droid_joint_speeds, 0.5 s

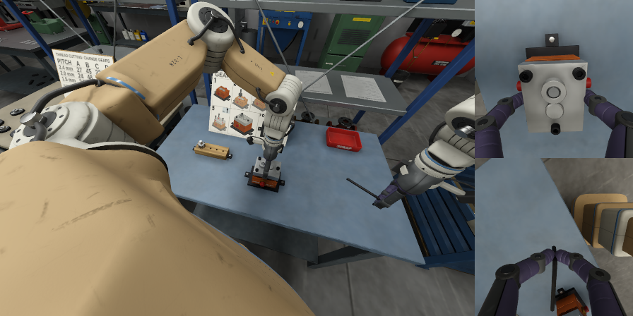R joints 109 -13 -129 50 -69 42 -24, 473 -85 193, -3 -3 -100, -100 5 3, 0, tips 0 -7 145, 0 9 146. L joints 103 24 -125 98 -59 7 12, 402 235 92, 1 0 -100, 87 50 0, 71, tips 0 44 146, 0 -43 146. Torso joints 598. Base. Head 46 51. Camera 71 57 601, 43 45 -78, 72 -69 0

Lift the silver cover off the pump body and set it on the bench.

[0.00, 0.00, 0.00, 0.00, 0.00, 0.00, 0.00, 1.00, 0.000, 0.000, 0.000, 0.000, 0.000, 0.000, 0.09, 0.03, 0.04, 0.06, -0.07, 0.06, 0.03, 0.56, 0.000, 0.000, 0.000, 0.000, 0.000, 0.000, 0.000, 0.000, 0.000, 0.000, 0.00, 0.00]
